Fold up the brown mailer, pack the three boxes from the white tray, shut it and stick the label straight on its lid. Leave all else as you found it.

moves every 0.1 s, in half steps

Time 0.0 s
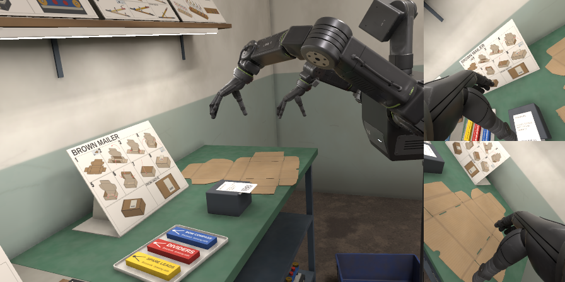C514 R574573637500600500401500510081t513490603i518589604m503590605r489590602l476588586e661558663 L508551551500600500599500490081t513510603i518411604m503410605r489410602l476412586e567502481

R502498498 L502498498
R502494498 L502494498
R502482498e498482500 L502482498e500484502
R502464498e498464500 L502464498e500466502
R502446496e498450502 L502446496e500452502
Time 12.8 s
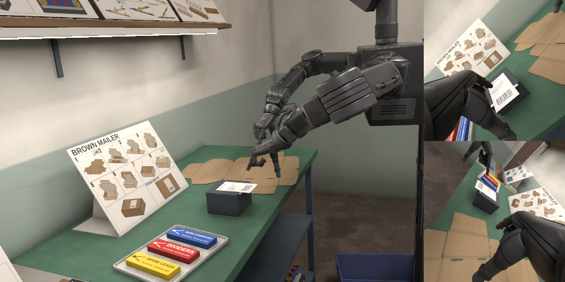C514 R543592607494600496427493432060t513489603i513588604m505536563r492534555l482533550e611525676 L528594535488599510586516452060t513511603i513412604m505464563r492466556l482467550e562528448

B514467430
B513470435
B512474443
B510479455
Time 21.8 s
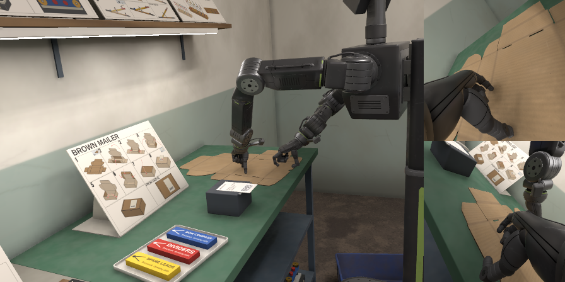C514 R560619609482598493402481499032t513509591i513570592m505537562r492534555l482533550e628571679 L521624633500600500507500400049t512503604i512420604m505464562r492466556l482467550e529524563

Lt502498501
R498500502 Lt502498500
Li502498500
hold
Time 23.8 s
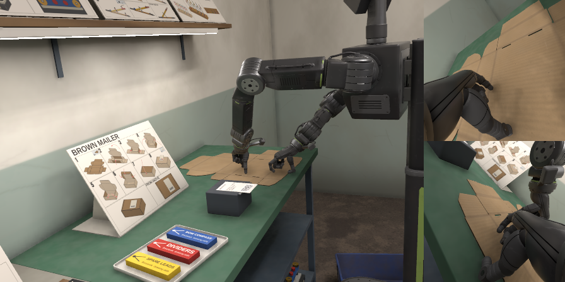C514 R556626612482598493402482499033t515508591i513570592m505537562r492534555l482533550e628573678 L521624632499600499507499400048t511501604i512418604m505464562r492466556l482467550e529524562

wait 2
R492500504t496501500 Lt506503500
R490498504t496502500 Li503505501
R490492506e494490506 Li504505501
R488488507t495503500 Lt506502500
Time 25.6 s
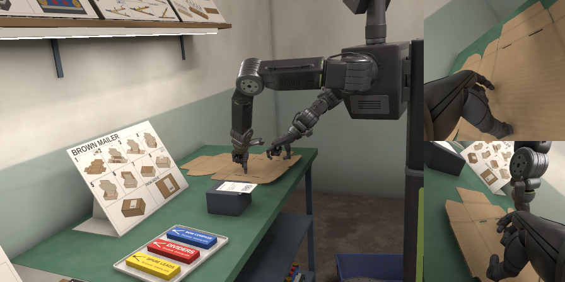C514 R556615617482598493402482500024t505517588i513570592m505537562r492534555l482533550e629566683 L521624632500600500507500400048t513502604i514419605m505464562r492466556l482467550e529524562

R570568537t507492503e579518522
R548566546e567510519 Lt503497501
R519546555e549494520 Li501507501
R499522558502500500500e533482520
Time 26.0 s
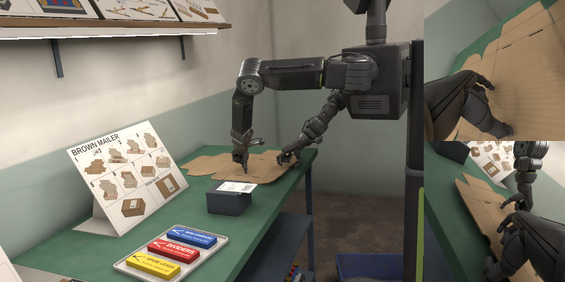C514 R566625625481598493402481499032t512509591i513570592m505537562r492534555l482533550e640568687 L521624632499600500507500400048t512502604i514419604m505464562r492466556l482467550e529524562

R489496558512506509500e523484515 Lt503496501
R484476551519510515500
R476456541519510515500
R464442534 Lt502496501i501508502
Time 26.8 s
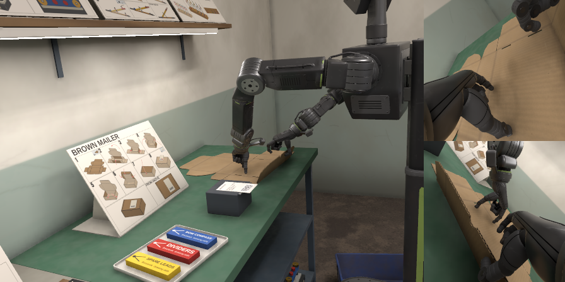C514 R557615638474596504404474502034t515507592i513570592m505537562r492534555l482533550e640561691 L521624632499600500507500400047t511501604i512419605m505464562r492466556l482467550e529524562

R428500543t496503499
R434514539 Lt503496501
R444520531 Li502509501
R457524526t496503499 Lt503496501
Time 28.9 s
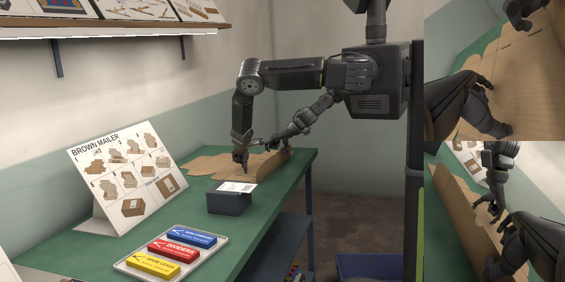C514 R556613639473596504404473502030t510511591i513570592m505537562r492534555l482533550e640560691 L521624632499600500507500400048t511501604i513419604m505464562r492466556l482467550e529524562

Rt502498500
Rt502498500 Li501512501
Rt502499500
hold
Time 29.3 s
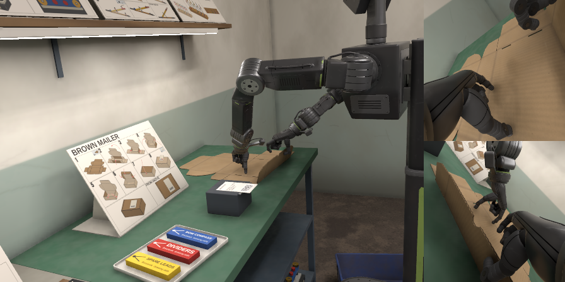C514 R557614638474596504404474502032t512509591i513570592m505537562r492534555l482533550e641561691 L521624632499600500507500400048t511501604i513419604m505464562r492466556l482467550e529524562

hold
Li501513502
hold
R496502498 Lt503493501
hold
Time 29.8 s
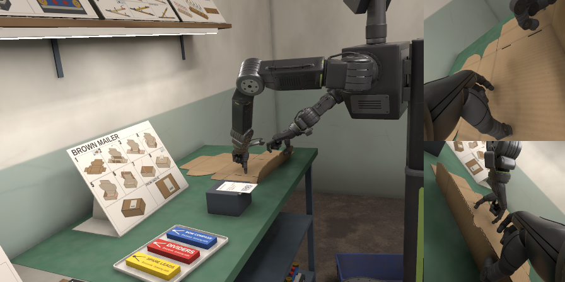C514 R557614638474596504404474502032t512509591i513570592m505537562r492534555l482533550e641561691 L521624632499600500507500400048t511501604i513419605m505464562r492466556l482467550e529524562

hold
hold
R484498509
R469494517
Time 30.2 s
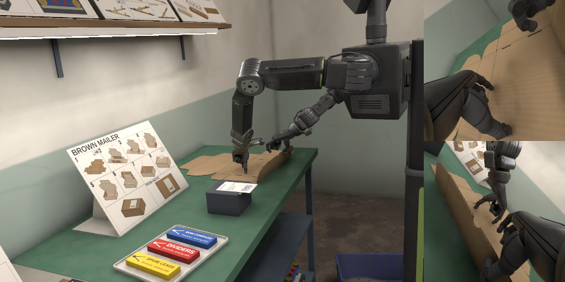C514 R556614639474596504404474502032t513509591i513570592m505537562r492534555l482533550e640561691 L521624632499600500507500400048t511501604i512419605m505464562r492466556l482467550e529524562

R455494526
R446498531e474482501
R442508533
R444516531
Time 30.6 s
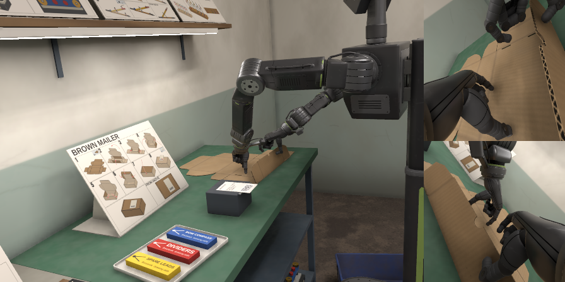C514 R548614643474596504404474502033t514508592i513570592m505537562r492534555l482533550e637558691 L521624632499600500507500400048t511501604i512419605m505464562r492466556l482467550e529524562

R453522528
R463524522
R473522515t498501499
R482518509t498502499 Li502513501
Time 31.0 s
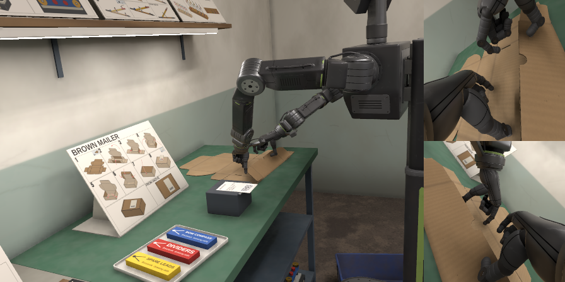C514 R544616646474596504403474502034t515507591i513570592m505537562r492534555l482533550e634559689 L521624632499600500507500400047t510501604i512419605m505464562r492466556l482467550e529524562

Rt496503499
hold
R488514505t495504499
hold
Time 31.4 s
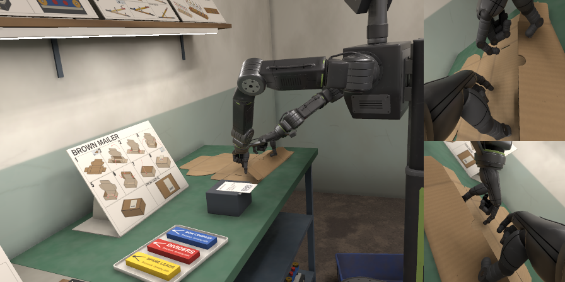C514 R543616646475597504403474502034t515507591i513570592m505537562r492534555l482533550e633559689 L522624632499600500507500400047t510501604i512419604m505464562r492466556l482467550e529525562

Rt495505499
hold
Rt494505499 Li503514501
Rt494506499 Lt505494501
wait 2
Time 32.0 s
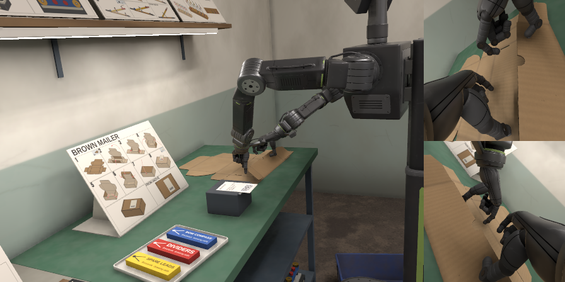C514 R543617646475597504403474502032t513509591i513570592m505537562r492534555l482533550e633559689 L521624632499600500507500400046t510500604i512420604m505464562r492466556l482467550e529525562

Rt494505499 Lt506494502i504513502
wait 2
Li503512501
Lt505495501
Rt494505499
hold
Li503511501
hold
Lt506496500
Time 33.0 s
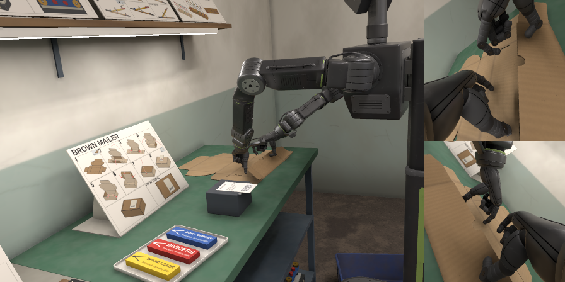C514 R543617646474597504403474502032t513509591i513570592m505537562r492534555l482533550e633559689 L521624632499600500507500400046t510500604i513420605m505464562r492466556l482467550e529524562

hold
Li503511502
Li503510502
Lt506495501
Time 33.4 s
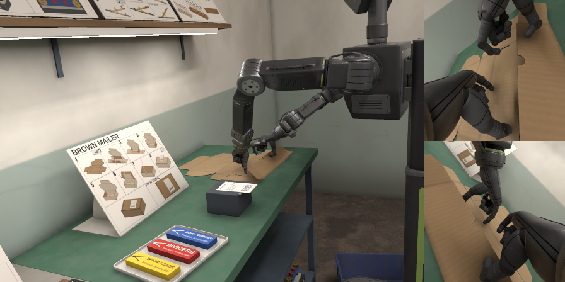C514 R543617646474597504403474502032t513509591i513570592m505537562r492534555l482533550e633559689 L521624632499600500507500400046t511500604i513420605m505464562r492466556l482467550e529525561

hold
hold
Rt494506499 Lt506495501
Li502510501
hold
hold
Rt495506499
Li502509501
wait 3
Lt506496502
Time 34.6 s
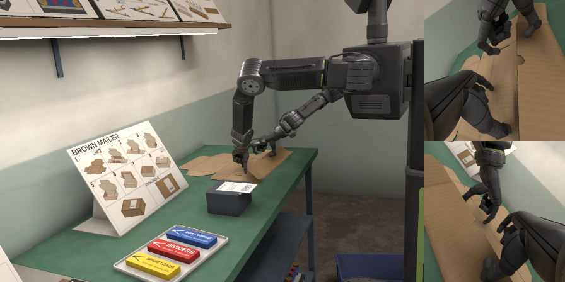C514 R543617646474597504403474502032t512509591i513570592m505537562r492534555l482533550e633559689 L521624632499600500507500400046t511500604i513420605m505464562r492466556l482467550e529525562

hold
hold
Rt496506499 Lt507496501
hold
hold
Rt496505499 Lt507497501i503508501
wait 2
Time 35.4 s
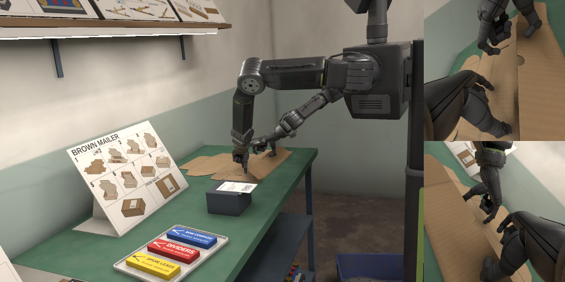C514 R543617646474597504403474502032t513509591i513570592m505537562r492534555l482533550e633559689 L521624632499600499507499400046t510500604i513420605m505464562r492466556l482467550e529524562

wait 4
Lt507498500
Li503507501
Lt506498500
hold
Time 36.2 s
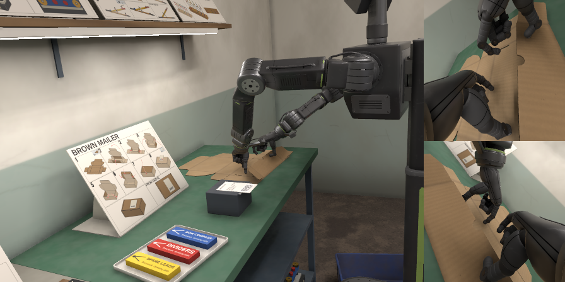C514 R543617646474597504403474502032t513509591i513570592m505537562r492534555l482533550e633559689 L521624632499600500507500400046t511500604i513420604m505464562r492466556l482467550e529524562

hold
hold
Lt506497501
Rt496505499
hold
Li502507502
Rt497504500 Lt507496502
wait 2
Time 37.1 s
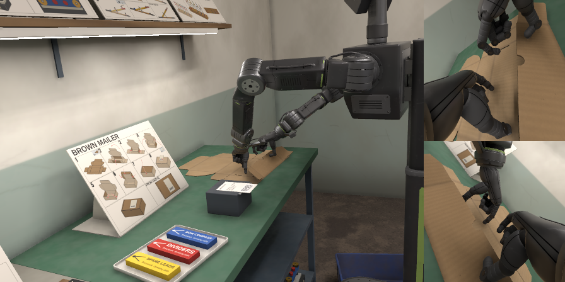C514 R543617647474597504403474502032t513509591i513570592m505537562r492534555l482533550e633559689 L521624632499600500507500400045t511500604i513420605m505464562r492466556l482467550e529524562

hold
Rt497505499
hold
Lt507497500
Lt507498500
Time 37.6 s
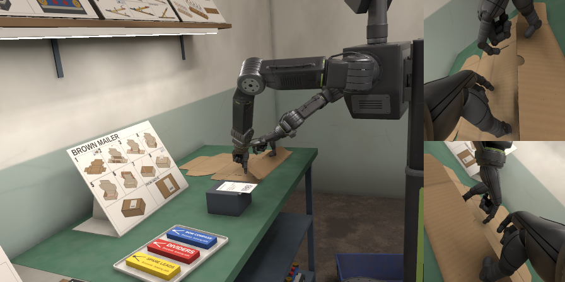C514 R543617647474597504403474502032t513509591i513570592m505537562r492534555l482533550e633559689 L521624632499600500507500400045t511499604i512420605m505464562r492466556l482467550e529524562

Li503506500
hold
hold
Lt506497501i502506501
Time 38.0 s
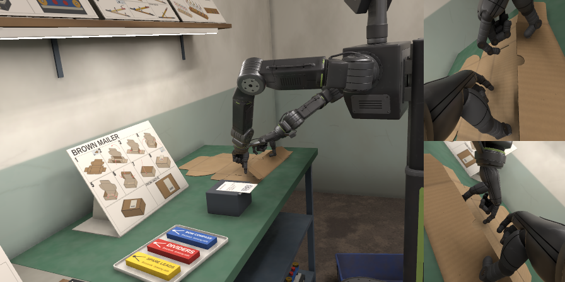C514 R543617647474597504403474502032t513509591i513570592m505537562r492534555l482533550e633559689 L521624632499600499507500400046t510500604i513419604m505464562r492466556l482467550e529524562

Rt497504500
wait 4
Lt507496501
hold
Li503506502
hold
hold
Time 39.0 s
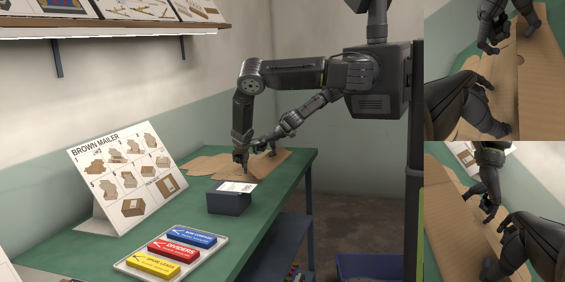C514 R543617647474597504403474502033t513508591i513570592m505537562r492534555l482533550e633559689 L521624632499600500507500400046t511499604i513419605m505464562r492466556l482467550e529524562

Li502506502
hold
Li502506501
hold
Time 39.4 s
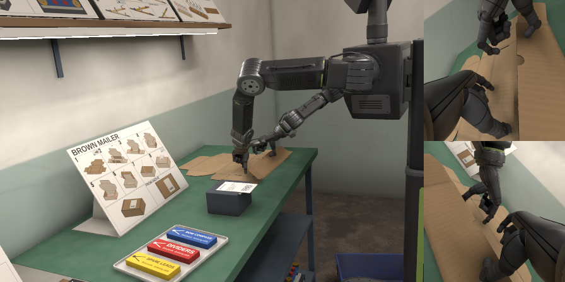C514 R543617647474597504403474502033t513508591i513570592m505537562r492534555l482533550e633559689 L521624632499600500507500400045t511499604i513419605m505464562r492466556l482467550e529525561

Lt507497501
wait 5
Lt507497501
hold
Li502506500
Rt497505500 Lt507498501
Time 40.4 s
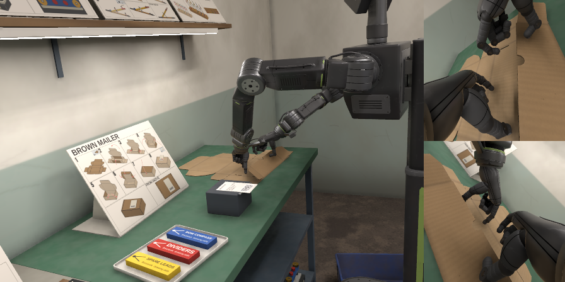C514 R543617647474597504403474502033t513508591i513570592m505537562r492534555l482533550e633559689 L521624632499600500507500400046t511500604i513419604m505464562r492466556l482467550e529524562

hold
Li502506501
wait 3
Li502506502
Rt497506500
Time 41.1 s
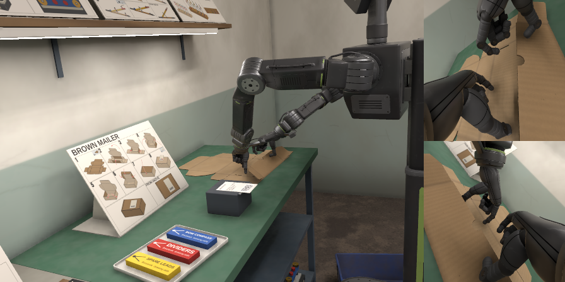C514 R543617647474597504403474502033t513508591i513570592m505537562r492534555l482533550e633559689 L521624632499600499507500400046t511500604i513419604m505464562r492466556l482467550e529524562

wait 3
Li502505501
hold
R498504500
R510490492
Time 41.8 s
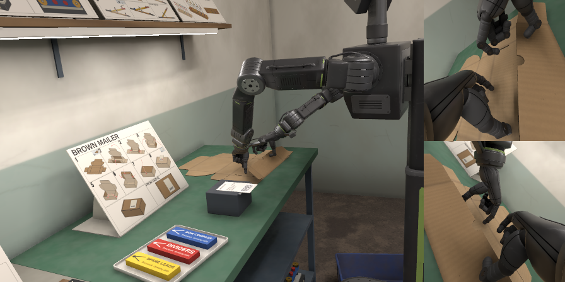C514 R543617647474597504403474502033t513508591i513570592m505537562r492534555l482533550e633559689 L521624632499600500507500400046t511500604i513419605m505464562r492466556l482467550e529524562

R527482483
R541476472t498505500e523496511 Lt507498501
R552482468e525498511 Lt506498501
R554490467t499500501
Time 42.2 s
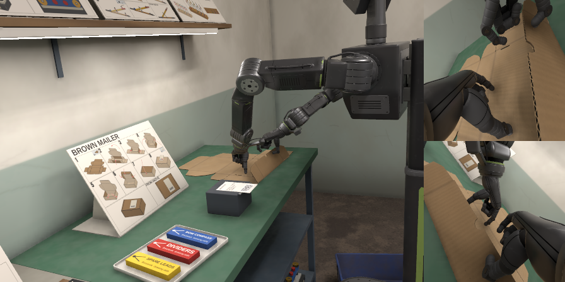C514 R548613643474596504404474502027t511514591i513570592m505537562r492534555l482533550e636558691 L521624632499600500507500400046t512500604i513420605m505464562r492466556l482467550e529524562

R547502470 Li500504501
R541508472t499498501
R529510479t502496500 Lt505498501i500503501
R517508487t503496499
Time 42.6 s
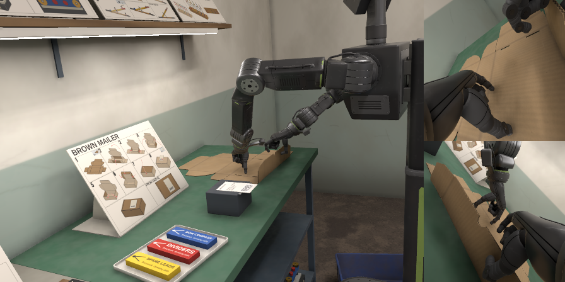C514 R556614639473596504404473502029t510512592i513570592m505537562r492534555l482533550e640560691 L521624632499600500507500400046t511500604i513420605m505464562r492466556l482467550e529524562

hold
Lt505498501
Li501502500
R498502500
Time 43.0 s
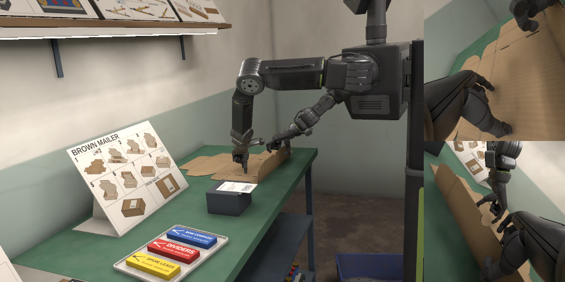C514 R557614638474596504404473502032t513509591i513570592m505537562r492534555l482533550e640561691 L521624632499600500507500400046t511500604i513420605m505464562r492466556l482467550e529524562

hold
Re502500500 Li501501500e491544478
Lt504498500
Re502500500 Le486564455
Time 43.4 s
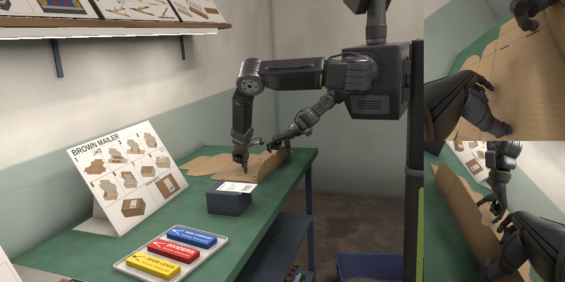C514 R557614638474596504404474502032t513509591i513570592m505537562r492534555l482533550e640561691 L521624632499600499507499400046t511500604i513420604m505464562r492466556l482467550e529524561

Le485580441
Le485600427
Li502500501e493606428
Lt505497501e503610430
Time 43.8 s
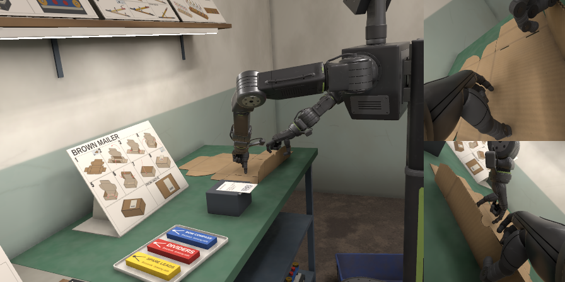C514 R557614638474596504404474502032t513509591i513570592m505537562r492534555l482533550e640561691 L521624632500600500507500400047t510501604i512421604m505464562r492466556l482467550e526535551

Le511606442
Li502499501e518600451
Lt505496501
Li502498500
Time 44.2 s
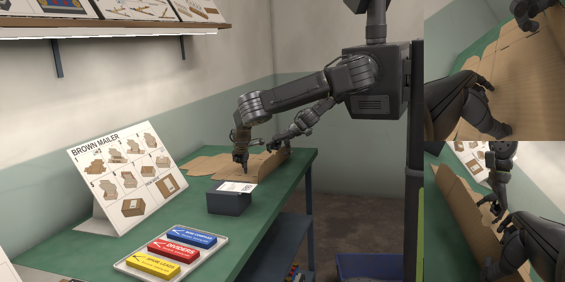C514 R557614638474596504404474502032t513509591i513570592m505537562r492534555l482533550e641561691 L521624632500600501506501400046t511501604i512421605m505464562r492466556l482467550e527548543

hold
Li501498500
Li501498500
hold
R498496502t500497502i499503503
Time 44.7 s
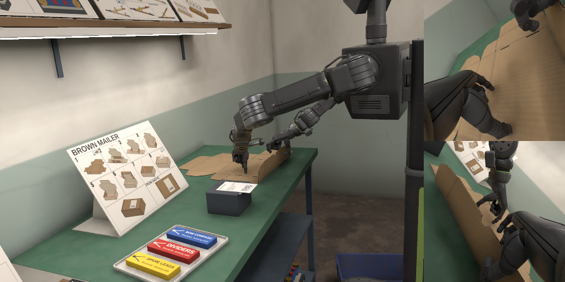C514 R557614638474596504404474502032t513509591i513570592m505537562r492534555l482533550e640561691 L521624632500600500506500400046t511500604i513420605m505464562r492466556l482467550e528549542

R494474504496498494500t500493507i499506507 Lt504496501
R490448508494498490500 Li501497499
R487434513491498486500i500503504e483440521
R489436516491500486500t500498502i501501502
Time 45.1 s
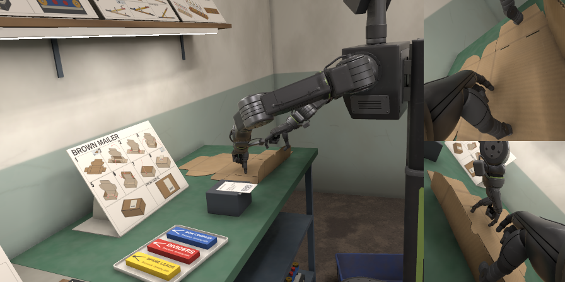C514 R556606639479598501402479502042t513502598i512576599m505537562r492534555l482533550e639556692 L521624632500600500506500400046t511500604i513420604m505464562r492466556l482467550e528549542

R499454524493504488500t500496506i500506507 Lt503496501i500497500
R512474535494508492500t500494506i500504506
R531490556496516496500i500502504
R546496576496522498500t501497502i501501501 Lt503497501
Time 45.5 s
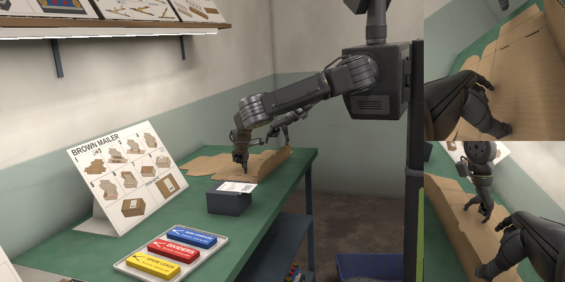C514 R559601645483599499402483508050t513496604i512581605m505537562r492534555l482533550e642550695 L521624632500600500506500400046t511500604i513420605m505464562r492466556l482467550e527549542

R556502591498528500500t500499501i500502500
R556512593498530502500e591484514
R548534580500528508500 Li500496500
R533554564501524512500
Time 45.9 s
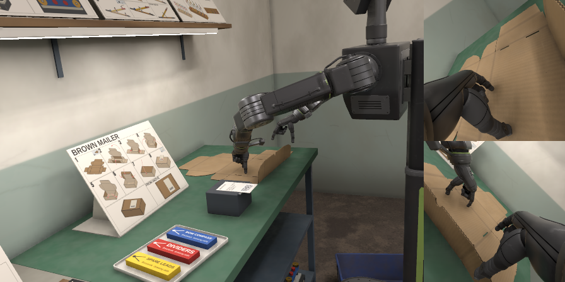C514 R567603658481598500404481522052t513495605i512583605m505537562r492534555l482533550e656548698 L521624632500600500506500400046t511500604i512420605m505464562r492466556l482467550e528549542

R516568545501518514500
R501570530503514512500
R491558520502508508500
R487540513 Li501495499
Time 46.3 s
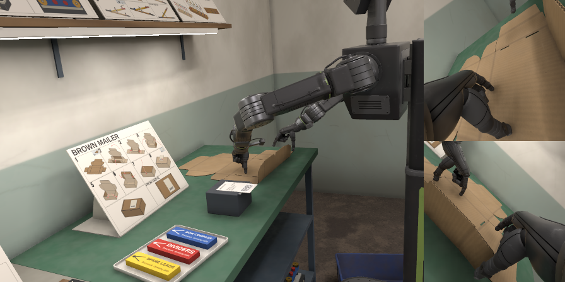C514 R568614665474596503408474530052t513496605i512583605m505537562r492534555l482533550e661553696 L521624632500600500506500400046t511500604i512420605m505464562r492466556l482467550e527549542

R488522507
hold
Li501495498
hold
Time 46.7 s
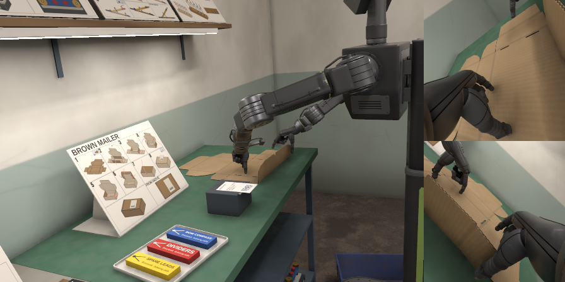C514 R567616665474596503408474530052t513496605i512583605m505537562r492534555l482533550e660555696 L521624632500600500506500400047t511500604i513419604m505464562r492466556l482467550e527549542

hold
R498502500
R496502500
R490500506 Li501499500
R481498511
